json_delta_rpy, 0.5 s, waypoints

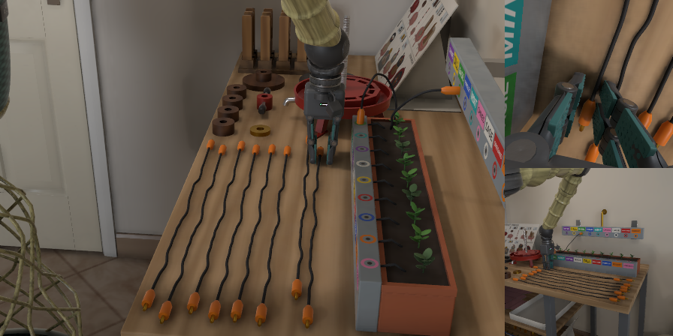R 801 5 18, 0 0 -100, -97 23 0, 22. Base. Camera 494 -1295 642, 11 89 -45, 99 -12 0

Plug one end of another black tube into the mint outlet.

{"arm": {"position": {"x": 0.2, "y": -0.2, "z": -3.1}, "rotation": {"roll": -0.2, "pitch": 0.0, "yaw": 0.0}, "grip": 0.00}, "base": {"forward": 0.2, "left": 0.0, "turn_left": 0.0}}
